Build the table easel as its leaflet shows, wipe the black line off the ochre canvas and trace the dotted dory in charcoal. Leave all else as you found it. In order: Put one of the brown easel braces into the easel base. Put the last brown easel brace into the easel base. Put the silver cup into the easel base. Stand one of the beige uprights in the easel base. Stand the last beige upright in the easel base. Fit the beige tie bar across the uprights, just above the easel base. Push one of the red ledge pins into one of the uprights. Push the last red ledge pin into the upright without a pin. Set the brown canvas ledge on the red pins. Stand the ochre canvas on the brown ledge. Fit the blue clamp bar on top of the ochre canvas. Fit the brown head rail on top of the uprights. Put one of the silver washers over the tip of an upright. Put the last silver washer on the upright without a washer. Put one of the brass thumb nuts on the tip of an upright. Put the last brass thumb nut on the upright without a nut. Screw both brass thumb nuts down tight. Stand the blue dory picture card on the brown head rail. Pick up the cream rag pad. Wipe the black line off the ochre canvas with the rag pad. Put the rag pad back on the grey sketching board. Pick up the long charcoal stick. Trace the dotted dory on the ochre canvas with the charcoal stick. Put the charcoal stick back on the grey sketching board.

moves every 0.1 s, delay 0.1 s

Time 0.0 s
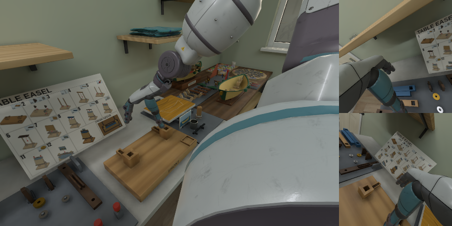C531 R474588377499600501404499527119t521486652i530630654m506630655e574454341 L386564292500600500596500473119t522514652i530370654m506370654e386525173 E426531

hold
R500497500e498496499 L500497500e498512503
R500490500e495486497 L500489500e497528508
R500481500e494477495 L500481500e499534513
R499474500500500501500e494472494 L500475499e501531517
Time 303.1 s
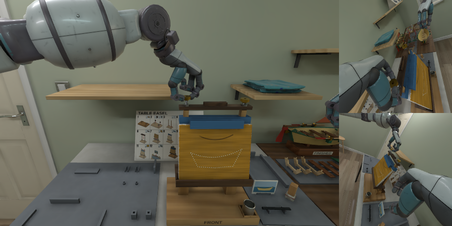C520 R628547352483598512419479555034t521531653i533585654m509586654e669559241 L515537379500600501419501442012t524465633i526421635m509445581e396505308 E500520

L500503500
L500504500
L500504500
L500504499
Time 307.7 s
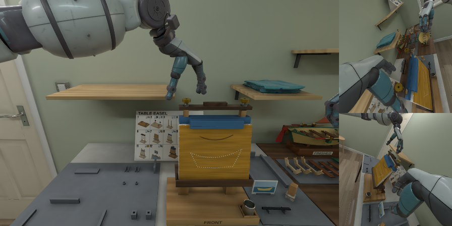C520 R627546352483598511419480555036t521530653i533586654m509587654e668559243 L514529378500600501421501439117t521511653i534373655m509376655e397501307 E500520

R469487515498501497500 L499498499500485499500t500489501i500510500m500511500e499485492
R462484518498501496500 L499498499500482499500t500489501i500510500m500510500
R457481520498500496500 L498496499500481500500i500510499m500511500
R457480520497500497500 L499497498500482500500t500497499i500510500m500511500e504481491
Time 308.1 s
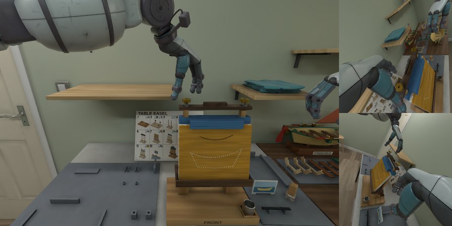C520 R613540359487599508419485556038t521529653i533587654m509587654e663561259 L514528378500600500438501422089t521497655i534386655m509390654e398495304 E500520

R458478520497500497500 L500497499501482500500t500499498i500511500m500511500
R459477520498500497500 L499497499501481500500t500496499i500511500m500511500e506488496
R459476520499500496500 L499497498500481500500t500492499i500511500m500511500e507496501
R459477520499500496500 L499498499500482500500t500490500i500511500m500512500
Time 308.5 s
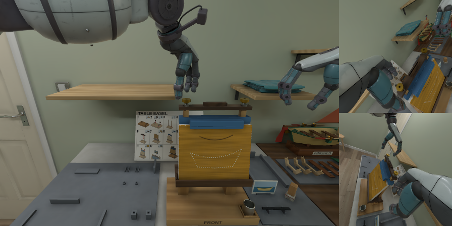C520 R596531367492600504418491557038t521529653i533587654m509587654e652556278 L513527377500600501461501408072t521494653i534399655m509403655e400490302 E500520

R457481521498500496500 L499498499500482500500t500489500i500511500m500505500e509497502
R457484522499500497500 L500496499500482500500t500489500i500510500m500505500e510499504
R457490522499499497500 L500498499500481500500t500489500i500505500m500503500e512498504
R460496521500499497500 L499498499500481500500t500489500i500503500e513498505
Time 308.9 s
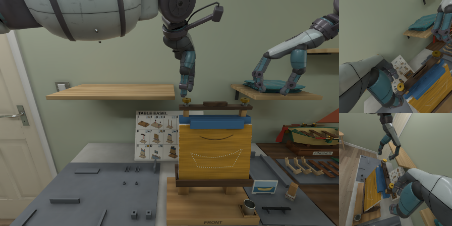C520 R578524376497600502417496556038t521529653i533587654m509587654e639550294 L513526377501600501486501401049t521481653i534411655m509411655e404489303 E500520

R467500517500500497500 L500498498500482501500t500500499e514501507
R476501512 L500497498500482501500t500497499i500504499m500503499
R487501506 L500497499500481500500t500499500i500501500m500501500
L500496498500481500500t500496500m500499500
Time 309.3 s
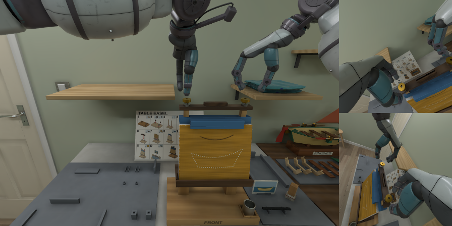C520 R567524381500600501417499556038t521529653i533587654m509587654e632548300 L513525376501600501513501401042t522476653i533414654m509414654e410488305 E500520

L500497498500482501500t500496500m500499500
L500497498500482501500t500498500i500501500m500501500
L500498499500484500500t500495499i500503499m500503499
L499499500500488500500t500498500i500499500m500499500e513491498
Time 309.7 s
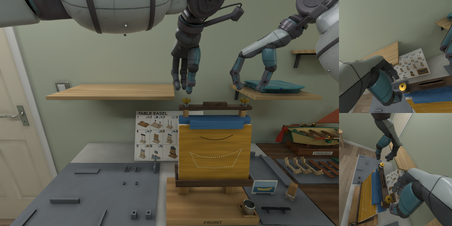C520 R568524381499600502417499556038t521529653i533587654m509587654e632548300 L512524376501600501538501408038t522473653i534414654m509414654e416484305 E500520

L499499500500493501500t500498500i500501500m501500500
R500500500 Lt500500501i500498501m500498501
Li500499500
hold
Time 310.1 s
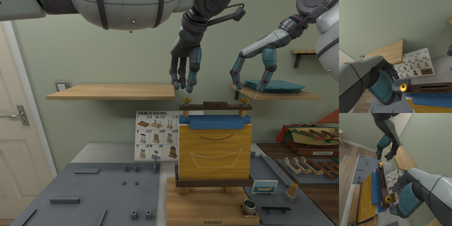C520 R568524381499600502417499556038t521529653i533587654m509587654e632548300 L512523376500600501544501410038t522471653i534413655m509413655e419482304 E500520

hold
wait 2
R499501500500494500500 L502504501500494500500
R499502499500488499500 L504509502500488499500
R499503500500484499500 L506513504501483500500
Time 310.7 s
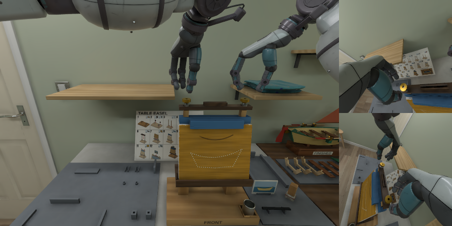C520 R567524381499600502414499552038t521529653i533587654m509587654e631548302 L513524376500600501548501412038t522471653i534413654m509413655e422482306 E500520

R499504500499483499500 L506514505501482500500
R498504499499482499500e491497507 L506515503500483500500
R498503499499481499500e495491503 L503515501500484500500
R498503498500481499500e498487501 L501514500500486500500
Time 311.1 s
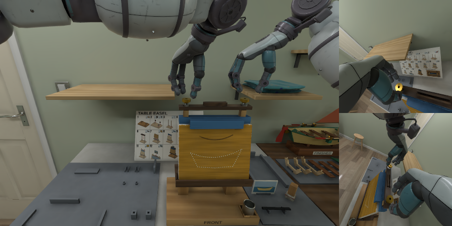C520 R567526381501600501404500529038t521529653i533587654m509587654e628547304 L515530377500600502568501427038t522471653i534413654m509413655e430484308 E500520

R497503498499482500500e497486502 L500513500500488500500
R498503499499482500500e496486502 L500508500
R498504500499482499500e494486503
R498503499500481499500e494485503
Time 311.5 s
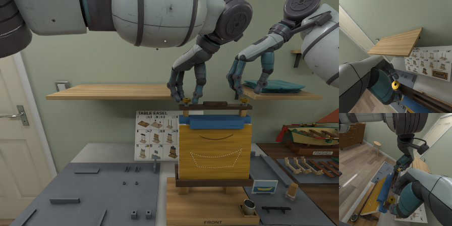C520 R566527380501600501400501503038t521529653i533587654m509587654e626541305 L515534378500600502578501437038t522471653i534413654m509413655e433485309 E500520

R498504498500482499500e494484504
R499507499499483499500e495486502
R500510499499485499500e496489502
R500513500500487500500e499493500
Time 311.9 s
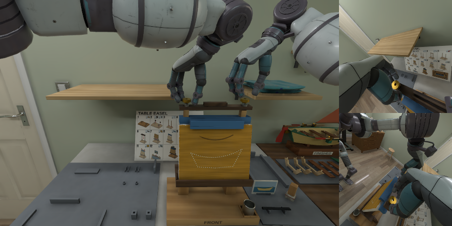C520 R566529380502600501403502477038t521529653i533587654m509587654e624535306 L515534378500600502577501437038t522471653i534413654m509413655e433485309 E500520

R500512500500490500500e501492499
R500508500500494500500e501494499
hold
hold
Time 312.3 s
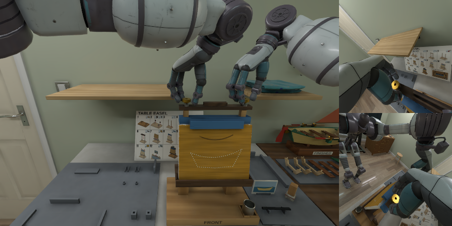C520 R565534380502600501406502465038t521529653i533587654m509587654e625533305 L515534378500600502577501437038t522471653i534413654m509413655e433485309 E500520

hold
Rt500502500i500499500m500499500 Lt500498500i500501500m500502500
Rt500505500i500496500m500495500 Lt500494500i500505500m500506500
Rt500508500i500492500m500492500 Lt500491500i500508500m500509500
Rt500510500i500490500m500489500 Lt499493500i500510500m500506500
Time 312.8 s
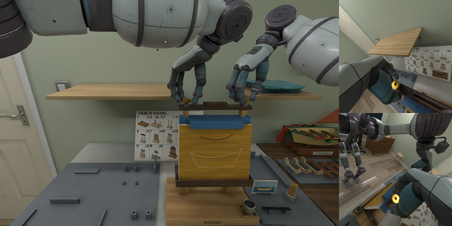C520 R565533380502600501406502465032t521532653i533584654m509585654e625533305 L515534378500600502577501437032t522468653i534415654m509416655e433485309 E500520

Rt500502500i500499500m500499500 Li500505500m500506500
Rt501506498i500499499m499498498 Lt500500499i500500499m500501500
R501500500t501514495i499497498m499495496 Lt501492498i499502499m500504498
Rt502518495i499493498m499492497 Lt501484495i499506498m500507496
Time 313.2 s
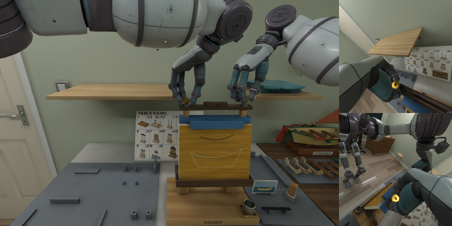C520 R565533380502600501406502465023t522537653i533579654m509581654e625533305 L515534378500600502577501437024t522464653i534420654m509421655e433485309 E500520

Lt502482495i499508498m500508496
Rt501513497m500491498 Lt501487496i499506498m499507497
Rt500509498i500497499m500493498 L500500500500499500500t501487497
hold
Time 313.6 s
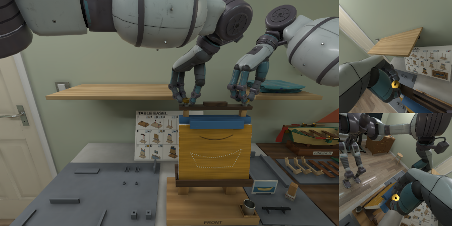C520 R566533380502600501406502465020t522539652i533578654m509581654e625533305 L515534378500600502578501437021t522462653i533421654m509422654e433485309 E500520

Li499506499m500507498
R500500500500502500500t500511497i499496499m500492497 L500500500500503500500
R500500500500515500500 L500500500500516500500e484499497
R500500500500531500500 L499500500500531501500
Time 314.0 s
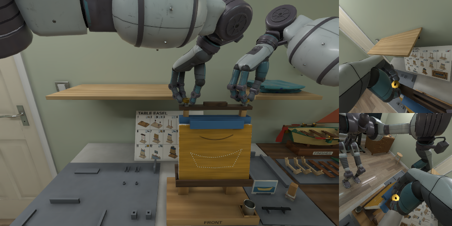C520 R566533380502600501404502473020t522539652i533577653m509581654e626534304 L515534378500600502572501431021t522462653i533420654m509422654e431485309 E500520

R500500499501546500500t501513496i500495499 L499500499500545501500t501486496i499507498e452509495
R500500499501554501500t501515496m499491497 L499500499500553501500t501484495i499509497m500507497
R500500499502556502500t501517495i499494499m499490497e538498462 L499500500500556500500t501482494i499510497m500508496e442525496
R499500500502554502500i499493498m499489496 L499500501500555500500t501481494m500509496
